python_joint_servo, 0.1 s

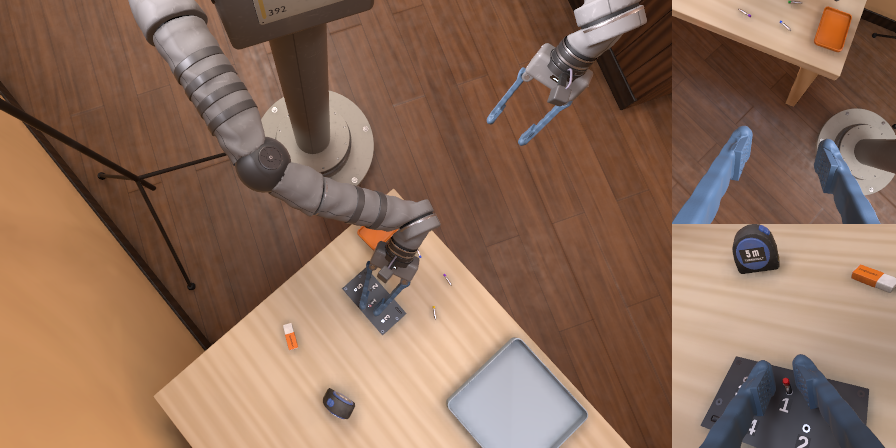R joints 78 -8 -113 53 77 -105 -29, 702 -44 44, 57 -54 -61, -69 -73 0, 18. L joints 42 78 -27 124 129 -102 18, 441 328 246, 24 -34 -91, -82 -57 0, 60. Camera 637 -111 1053, -14 5 -99, 32 95 0
right.servo_j([1.363, -0.133, -1.966, 0.921, 1.339, -1.837, -0.502])
right.gripper.move(0.018)
left.servo_j([0.738, 1.357, -0.467, 2.157, 2.248, -1.774, 0.316])
left.gripper.move(0.060)

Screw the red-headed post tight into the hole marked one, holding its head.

right.servo_j([1.431, 0.058, -2.028, 1.278, 1.118, -1.625, -0.636])
left.servo_j([0.740, 1.355, -0.468, 2.155, 2.248, -1.777, 0.317])
